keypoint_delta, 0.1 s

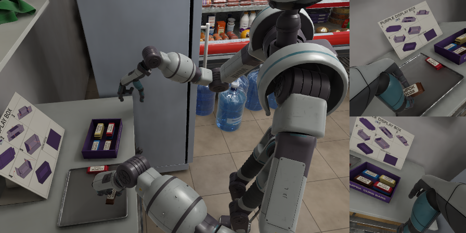R -230 808 1103, 0 99 -10, -100 1 7, 56, tips 22 6 153, 21 110 155, 9 54 93. L -246 871 581, 0 99 17, 100 1 -6, 12, tips 21 -36 153, 23 -83 154, 9 -54 84. Base. Camera 948, 0 65 76, 100 1 0

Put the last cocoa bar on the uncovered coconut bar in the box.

R500500500495501501504501500t500500500i500501500m500500500 L485478537482500502506499500t500496499i500503499m500500500
